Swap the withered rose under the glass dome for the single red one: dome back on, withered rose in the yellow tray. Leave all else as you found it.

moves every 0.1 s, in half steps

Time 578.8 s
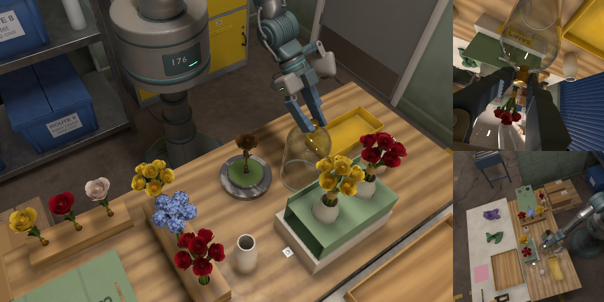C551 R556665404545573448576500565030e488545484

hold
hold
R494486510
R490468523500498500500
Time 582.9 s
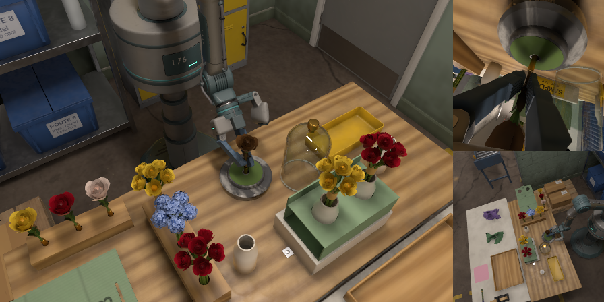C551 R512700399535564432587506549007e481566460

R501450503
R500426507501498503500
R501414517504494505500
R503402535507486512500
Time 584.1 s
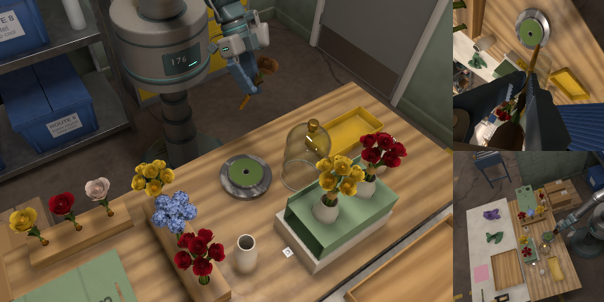C551 R515654423530584455552526582007e464525501

R525514526510470540500
R529528523509470544500
R534536520508470544500
R543544520510470543500
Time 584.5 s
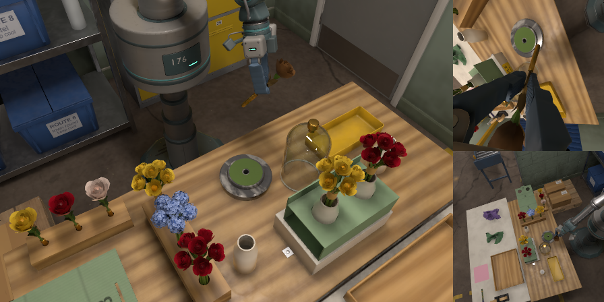C551 R521659428512593465524531592006e473529499

R551548520509468541500
R564554520506468540500
R580558521502468538500
R593564521499468536500
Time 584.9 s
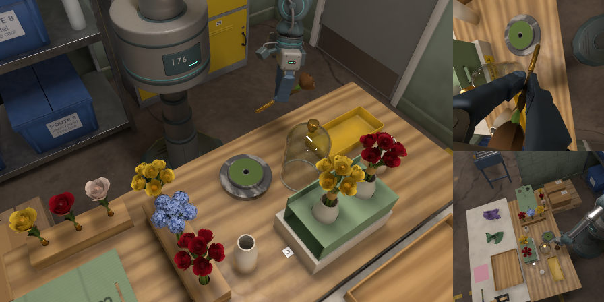C551 R535670431491595470493529595006e492541494

R600566520497470532500
R603566519496472528500
R603564516493474523500
R603564517490476521500
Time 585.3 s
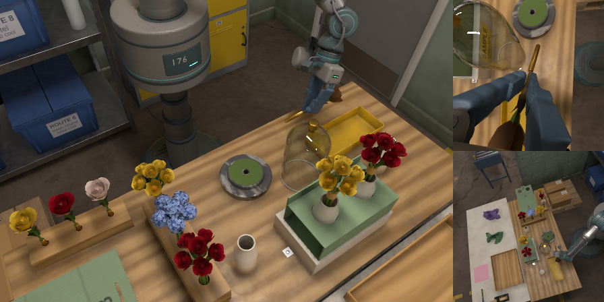C551 R557685435476590464467527591006e513561494

R603562518487478520500
R597560516487480517500
R588556513486482512500
R571544509487486506500
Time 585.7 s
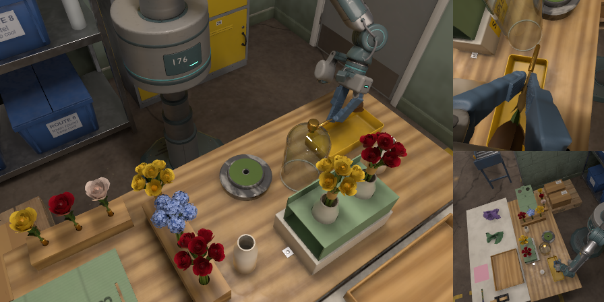C551 R578698438470583453451529582006e529586499

R552530508490492503500
R531514503494496500500
hold
hold
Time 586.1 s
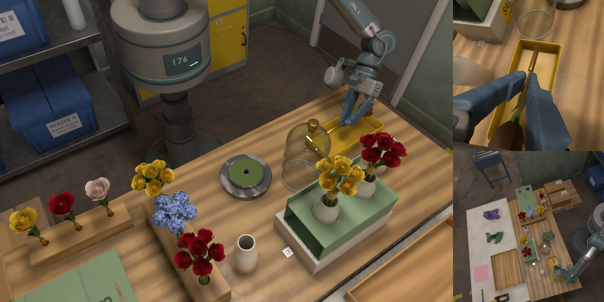C551 R586702439470580448447531579006e533596502

hold
R497498501500498500500
R497500501
R501514503
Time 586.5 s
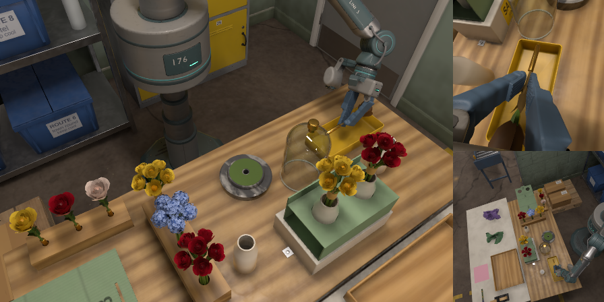C551 R586703439470580448447531578006e533596502

R506530502501500498500
R509544505
R509546505501500496500
R504540506
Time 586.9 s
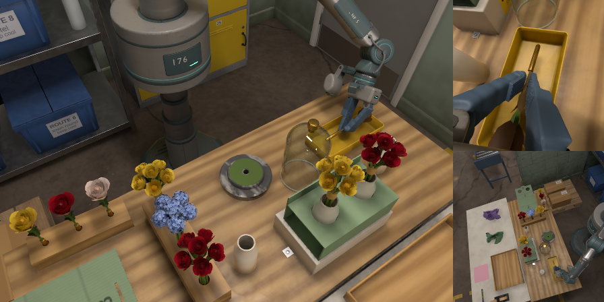C551 R588711440471581448447531579006e534605502

R501528503
R497514501
hold
hold
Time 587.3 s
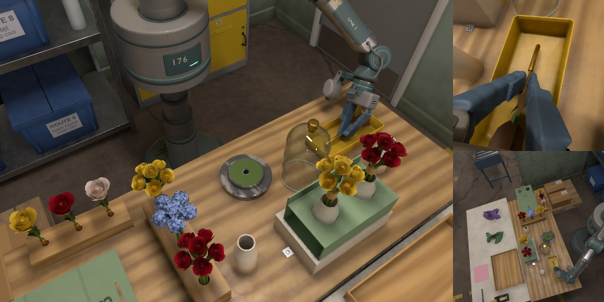C551 R588716440471581448447532579006e535608502

hold
hold
hold
R496496500
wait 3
R497496501500500500515
hold
hold
R496496500
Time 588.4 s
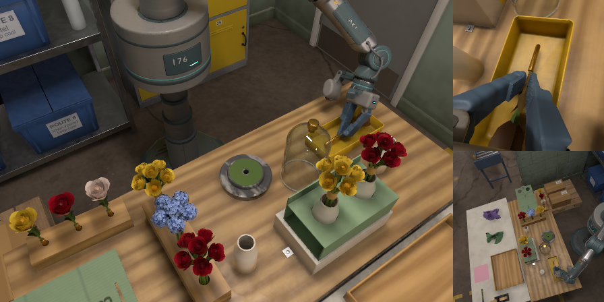C551 R588715440471581449447531579006e535608502

hold
hold
hold
hold
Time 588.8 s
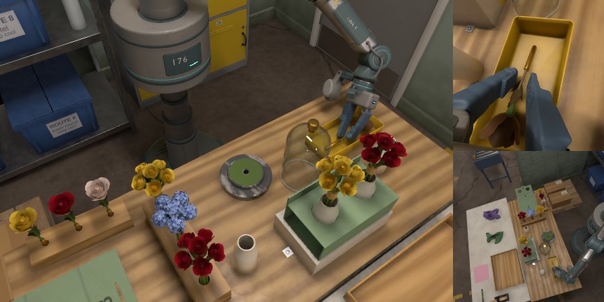C551 R588715440471581449447532579021e535608502

R499484502
R502462505
R496442505502500501500
R477432504
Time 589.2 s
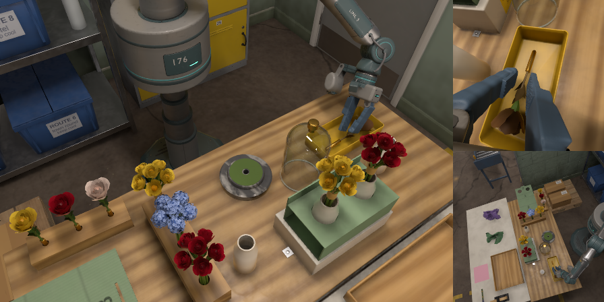C551 R588708440471581449447531579021e534603502

R448430496502500501503
R418430491504502500503
R395430488504506500500
R387430486503508497500
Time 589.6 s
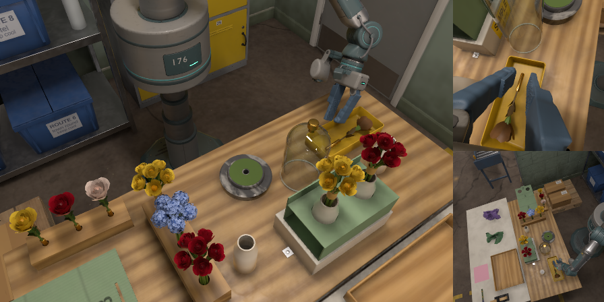C551 R571694439471582451449530580024e527580500

R387430487504508495500
R387428487504508491500
R384432485502512488500
R383436484503514486503
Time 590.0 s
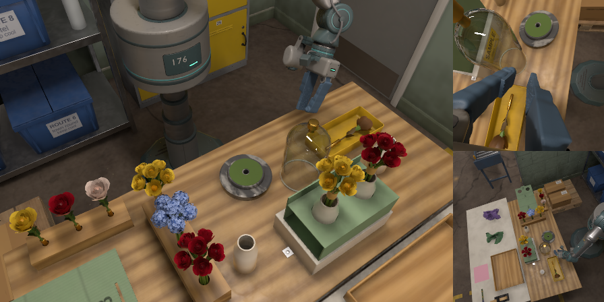C551 R547680436475585454456532584024e512557498

R380446482504516482500
R377456478503518476500
R375470473503522472500
R375482471505526468500
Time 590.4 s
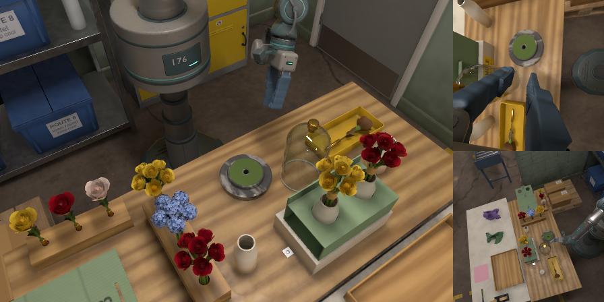C551 R522673431485590459474536590027e492540496

R378496469505528464500
R382508466505532460500
R386516467507534458500
R393520467507536460500
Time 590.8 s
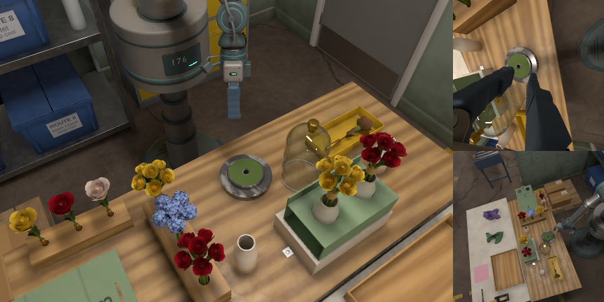C551 R498675424504594465506535594027e473534489

R399522468507536462500
R406522469506536461500
R407520467506536462500
R403518464505536462500
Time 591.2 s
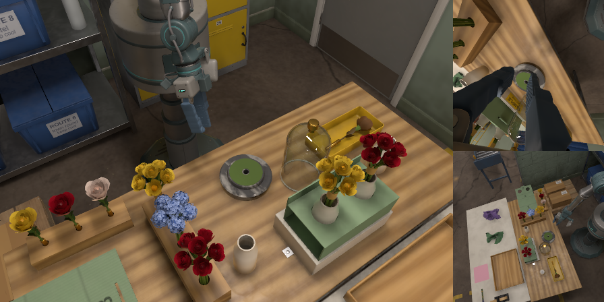C551 R478680417521592466539524589027e457535480

R396520458503538463500
R390518452500538463500
R388516446499536467500
R386514443496534470500
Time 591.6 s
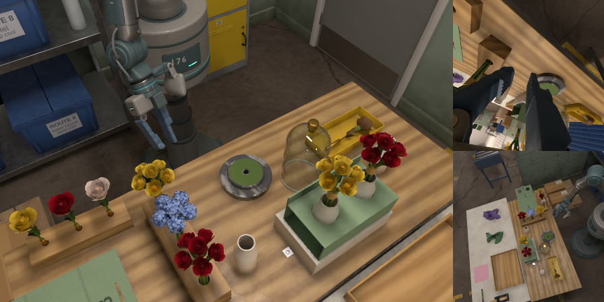C551 R455684406534585459565510575027e438541470

R388514440492532476500
R389512436490528482500
R389510434489524486500
R389510432488522489500
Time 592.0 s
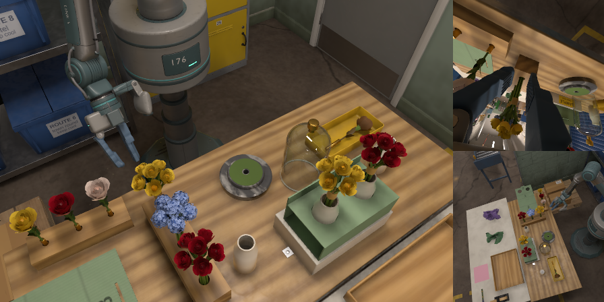C551 R431687392537577447579504561027e420550463

R388508431487520491500
R389508431485518493500
R394508435483516493500
R403506440483514496500
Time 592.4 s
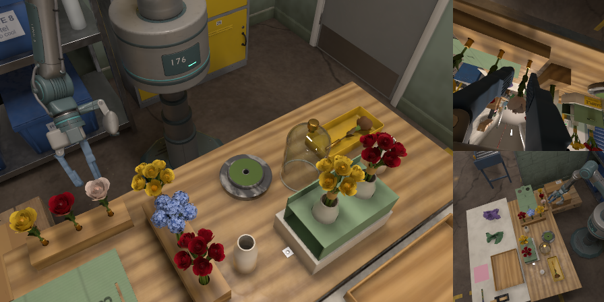C551 R408690378535569436586504551027e406561460

R419504452485512497500
R442502464489508498500
R466500479493504500500
R486498492
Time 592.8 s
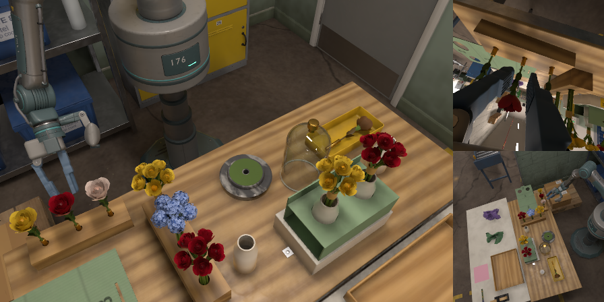C551 R397691371532564430588506546027e399568459

hold
hold
hold
hold
R502496504
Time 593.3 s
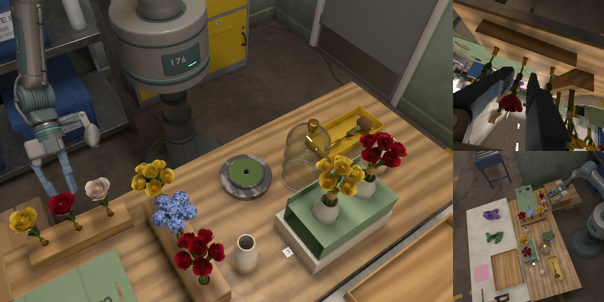C551 R397691371532564430589506546027e398568459

R505496503
hold
hold
hold
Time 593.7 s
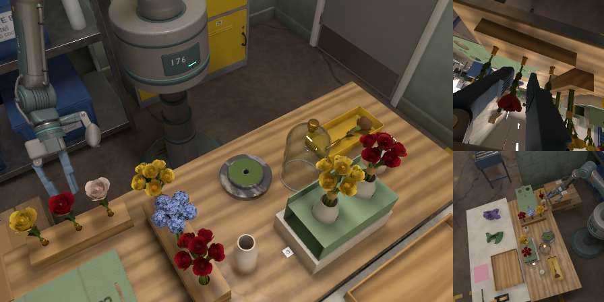C551 R397691371532564430588506546027e399568459

R506506487
R511516467
R516526451
R516526447
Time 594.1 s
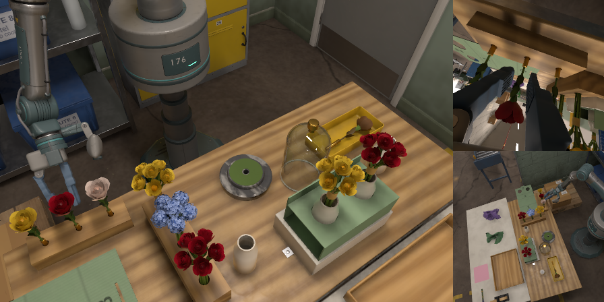C551 R400695363532564430588506546027e400573455

R515522453
R513516459
R508508467
R503506476
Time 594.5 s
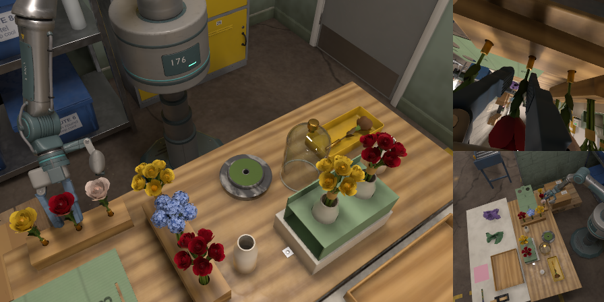C551 R401699354532564430588506546027e403580451

R500500488
hold
hold
R501496503500500500479
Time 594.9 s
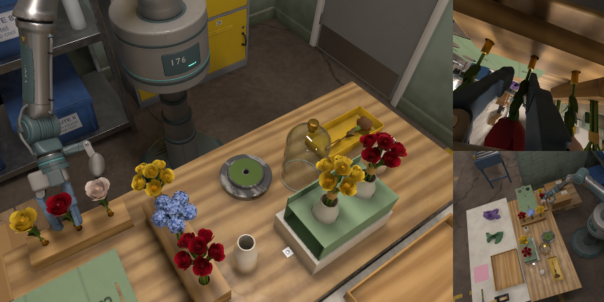C551 R401699353532564430589506546027e403582450

hold
hold
hold
hold
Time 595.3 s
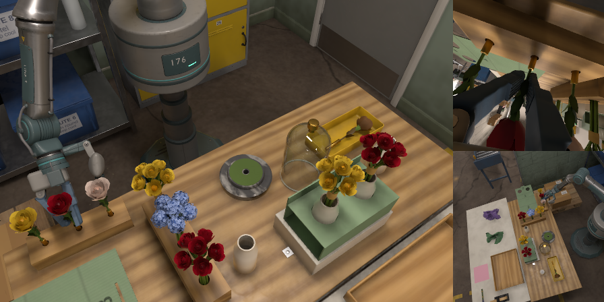C551 R401699353532564430588506546008e403582450

hold
hold
R501496503500500500497
hold
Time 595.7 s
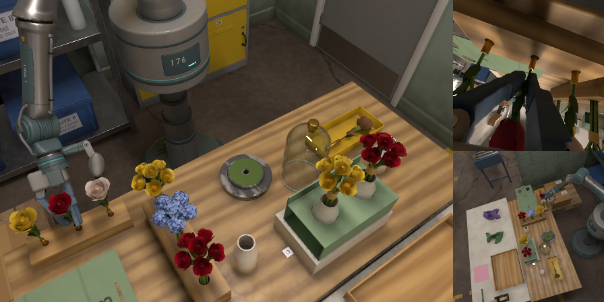C551 R401699353532564430588506546007e403582450

hold
hold
hold
R501474503
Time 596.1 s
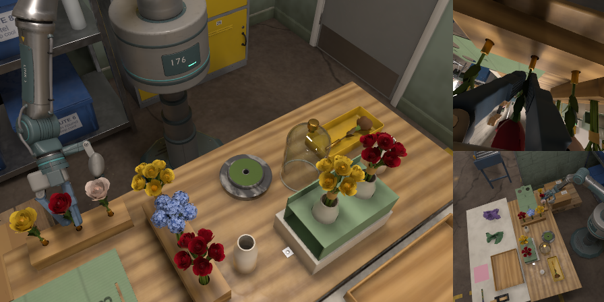C551 R401699353532564430589506546007e403582450

R501448503
R500426507498502499500
R500418516498504499500
R491406534500508500500
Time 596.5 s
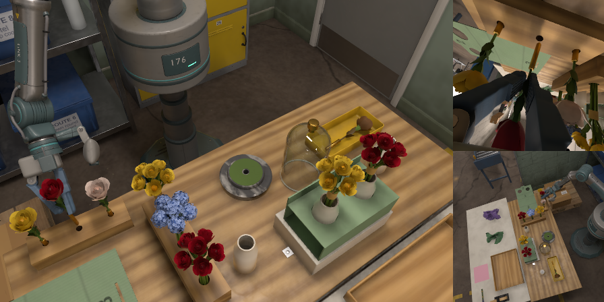C551 R401684355531563429590506544007e404571454

R484398555500512500500
R482392570500516500500
R481390574500518500500
R487390574500518500500
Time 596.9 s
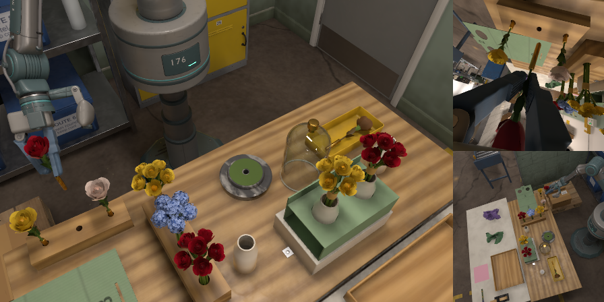C551 R397662369522563426594506533006e408550468

R495392575500516500500
R517396574500514500500
R542400571500512500500
R574418561
